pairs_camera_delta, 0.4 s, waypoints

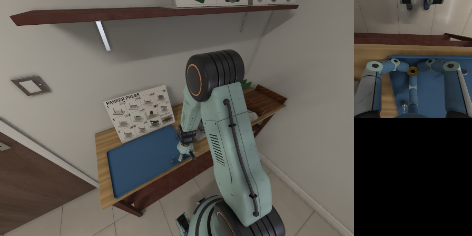R 47 238 761, 0 70 72, -100 1 -1, 19, tips 0 -17 131, 15 9 131, -15 9 131. Base. Camera 712, 0 -70 -71

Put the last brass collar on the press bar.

position x=+9 y=-53 z=-27 rotation rx=+0.0 ry=+0.0 rz=+0.0 grip=-15 thumb thumb_x=+0 thumb_y=+3 thumb_z=-1 index index_x=-5 index_y=-2 index_z=-3 middle middle_x=+5 middle_y=-3 middle_z=-3 | base forward=+0 left=+0 turn_left=+0.0
